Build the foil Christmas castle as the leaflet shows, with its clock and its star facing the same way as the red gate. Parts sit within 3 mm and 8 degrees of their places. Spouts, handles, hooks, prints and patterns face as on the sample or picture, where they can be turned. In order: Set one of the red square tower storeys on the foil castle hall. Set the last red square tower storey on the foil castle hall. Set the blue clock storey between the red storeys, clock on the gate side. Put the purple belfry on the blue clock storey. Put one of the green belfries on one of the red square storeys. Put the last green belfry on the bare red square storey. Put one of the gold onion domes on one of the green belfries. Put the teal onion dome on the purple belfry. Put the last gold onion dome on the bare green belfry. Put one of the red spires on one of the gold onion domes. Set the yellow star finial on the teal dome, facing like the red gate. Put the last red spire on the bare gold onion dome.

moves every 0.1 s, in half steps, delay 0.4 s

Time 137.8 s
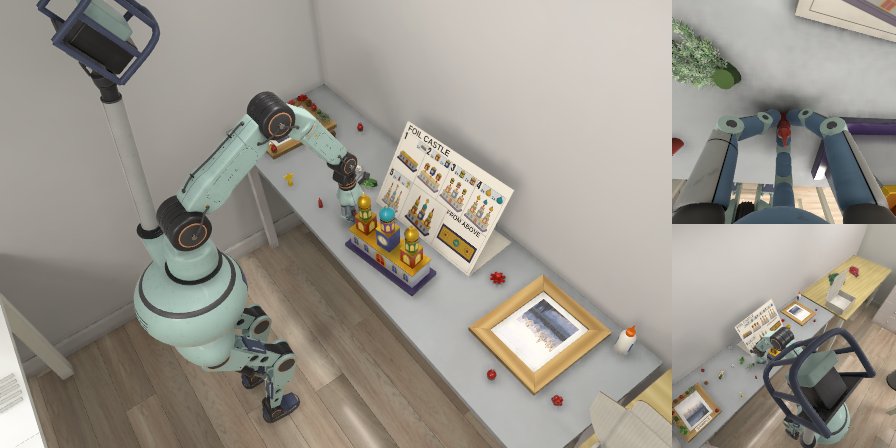C549 R481866575510599498532495405009t500487645i510506646m488506646e434731547

R503396495500480503500
R505394489499478504500
R509398477498478503500
R513402463498476503500
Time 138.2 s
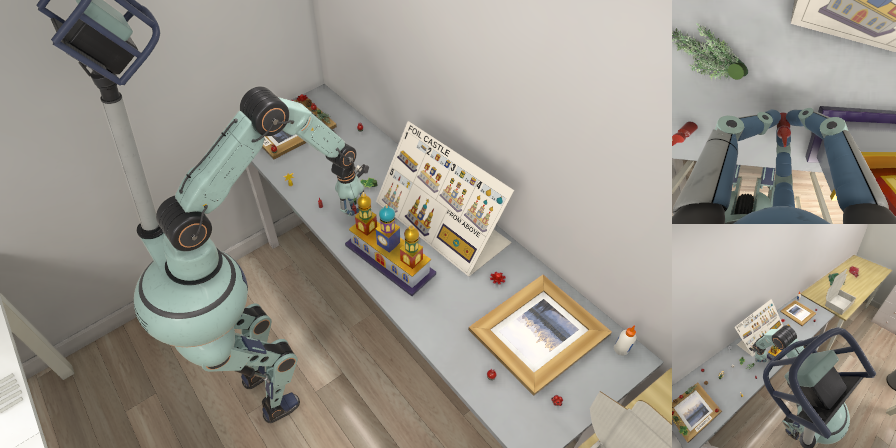C549 R481852575510599498536495407009t500487645i510506646m488506646e429721543

R518406449498476503500
R521410442498476503500
R523414438498476503500
R525418437498478503500
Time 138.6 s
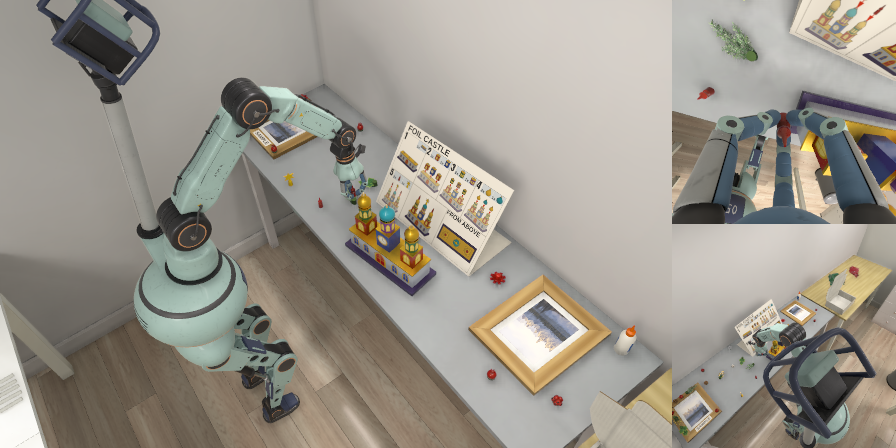C549 R483830571509600499551495414009t500487645i510506646m488506646e421710534

R523426436499480502500i482488487
R523436438499482502500
R516464453499488502500
R512490469
